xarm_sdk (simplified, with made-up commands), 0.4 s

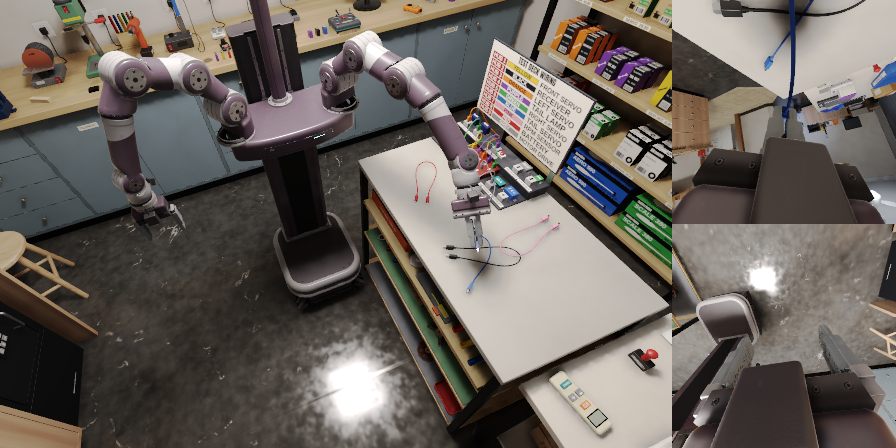R 238 -499 120, 0 0 -100, 0 -100 0, 94. L 692 333 150, 71 -13 -69, 48 80 35, 8. Base. Camera 1115 -183 978, -61 17 -78, 36 93 -8
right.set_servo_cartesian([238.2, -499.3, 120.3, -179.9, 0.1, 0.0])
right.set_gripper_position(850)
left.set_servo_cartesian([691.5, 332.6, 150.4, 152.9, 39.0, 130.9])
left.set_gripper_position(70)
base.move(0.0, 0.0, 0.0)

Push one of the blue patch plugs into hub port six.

right.set_servo_cartesian([238.2, -499.2, 120.4, -179.9, 0.0, 0.0])
left.set_servo_cartesian([664.7, 381.9, 228.1, 133.7, 18.9, 122.9])
left.set_gripper_position(0)
